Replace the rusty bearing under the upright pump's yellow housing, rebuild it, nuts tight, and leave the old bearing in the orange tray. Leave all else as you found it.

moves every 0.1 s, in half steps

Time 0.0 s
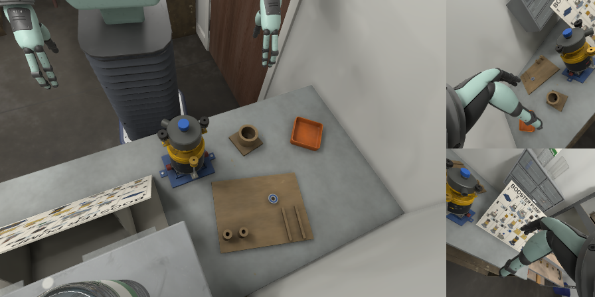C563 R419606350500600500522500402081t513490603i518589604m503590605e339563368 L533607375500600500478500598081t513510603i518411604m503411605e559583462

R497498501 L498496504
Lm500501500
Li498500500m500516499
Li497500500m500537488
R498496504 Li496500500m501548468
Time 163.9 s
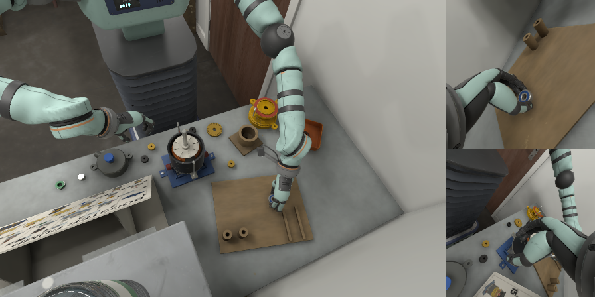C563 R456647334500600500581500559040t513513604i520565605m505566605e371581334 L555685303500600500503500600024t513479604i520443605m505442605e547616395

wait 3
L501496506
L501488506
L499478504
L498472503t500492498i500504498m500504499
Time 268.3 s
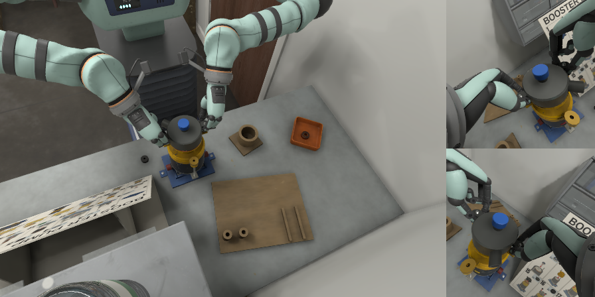C563 R477635325528594517550500413003t514527604i514547604m506538553e383566334 L499636336469595490468500595001t514470604i513452604m505462553e565593408

R497498498 L504496501
hold
hold
hold
R496496502 L503494502
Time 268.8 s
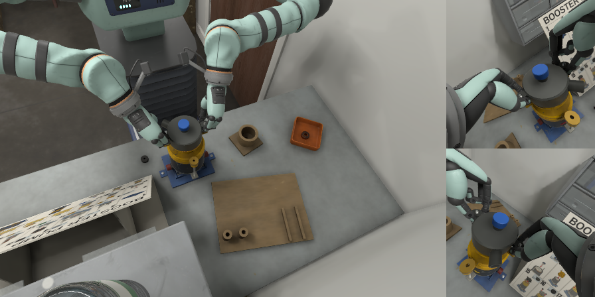C563 R476636325528594517550500413003t514527604i514547604m506538553e383566334 L499636336469595490468500595001t514470604i513452604m505462553e565593408

Rt497524489 L502496504
hold
L503494502
hold
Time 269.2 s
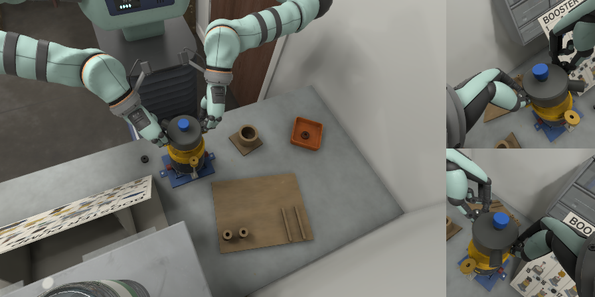C563 R476636325528594517550500413002t514528604i514547604m506538553e383566334 L499636336469595490468500595000t515470604i513452604m505462553e566593408

hold
R496498499t498515495i503484493 L503496500t498485494i503515493
Rt500504499i501496499 Lt500496499i501504499
Rt500499500i500501500 L503496502t500501500i500499500
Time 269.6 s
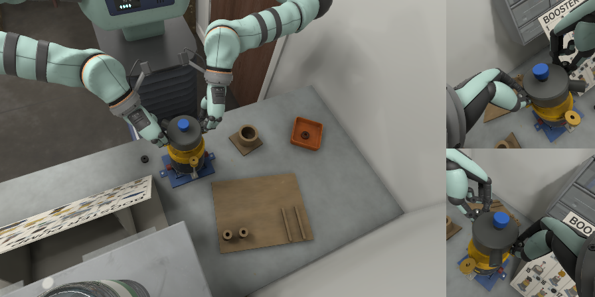C563 R476636325528594517550500413004t514526604i514548605m506538553e383566334 L499636336469595490468500595002t515471604i514451605m505462553e565593408

Rt500499500i500502500 Lt500501500i499498500
Rt499499500i499502500 Lt499501499i499499499
Rt499498500i500502500 Lt499501499i500499499
Rt498494500i499508500m500500502 Lt498507500i499493500m500500502
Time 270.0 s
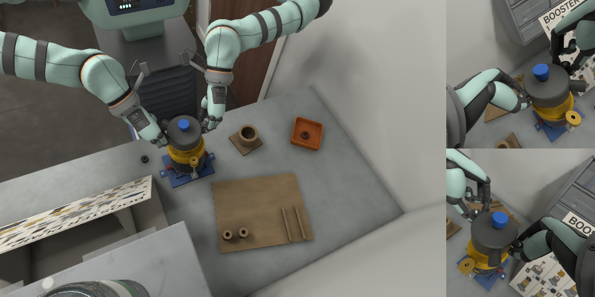C563 R476636325528594516550500413008t515524604i513551605m506538553e383566334 L500636336469595490468500595006t515474604i513448604m505462553e566593408

Rt498492500i500509500m500499504 Lt497510500i499490500m500500503
R500496503t498493500m500499503 Lt497510500i500491501m500500504
R500496503t499498500i500504500m500499506 Lt498504501i500496501m500500505
Lm500500505
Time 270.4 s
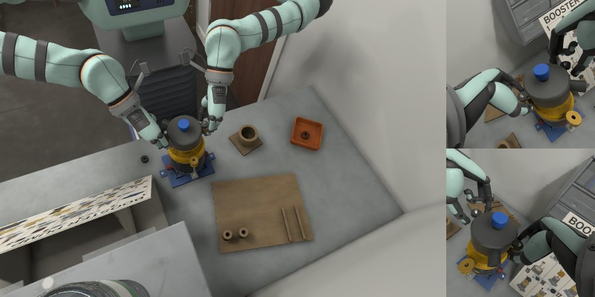C563 R476636325528594516550500413018t513517604i513559605m506536558e383566334 L500636336469595490468500595020t513483604i513439605m505462558e566593408

Rm499500505 Li500501500m500500504
Rt500501500 Lt500499500m500501503
Lm500501502
L499494502
R499492502 L499490502
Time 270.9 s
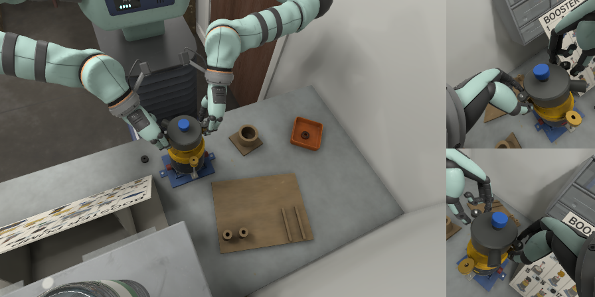C563 R476636325528594516550500413017t513518604i513560605m505536562e383566334 L500636336469595490468500595017t512482605i513440605m505463562e566593408

R499488502 L499488502
R500490503
hold
hold
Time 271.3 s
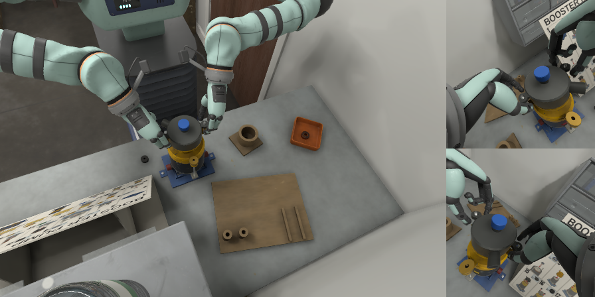C563 R476635325528594516550500413017t513518604i513560605m505536562e383565334 L500635336469595490468500595017t512482605i513440605m505464562e566592408

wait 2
R498498503
L498498503
R498498503
L498496503
hold
R499496502
